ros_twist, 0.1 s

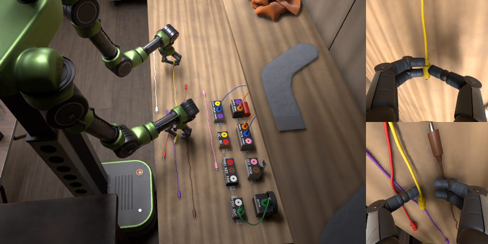R 430 37 3, 10 -8 -99, 95 -29 12, 23, tips 0 -21 129, 12 19 131, -12 19 131. L 444 523 39, 36 -7 -93, -88 31 -37, 4, tips 0 10 125, 12 -11 130, -12 -11 130. Base. Camera 373 -755 1284, 5 57 -82, 100 -10 0

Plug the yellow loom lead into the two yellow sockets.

right_twist: {linear: {x: 0.000, y: 0.000, z: 0.000}, angular: {x: 0.00, y: 0.00, z: 0.00}}
right_gripper: {position: 0.024}
right_thumb: {thumb_x: 0.000, thumb_y: 0.000, thumb_z: 0.000}
right_index: {index_x: 0.000, index_y: 0.000, index_z: 0.000}
right_middle: {middle_x: 0.000, middle_y: 0.000, middle_z: 0.000}
left_twist: {linear: {x: 0.006, y: 0.005, z: -0.002}, angular: {x: 0.00, y: 0.00, z: 0.00}}
left_gripper: {position: 0.000}
left_thumb: {thumb_x: 0.000, thumb_y: 0.000, thumb_z: 0.000}
left_index: {index_x: 0.000, index_y: 0.000, index_z: 0.000}
left_middle: {middle_x: 0.000, middle_y: 0.000, middle_z: 0.000}
cmd_vel: {linear: {x: 0.000, y: 0.000}, angular: {z: 0.00}}
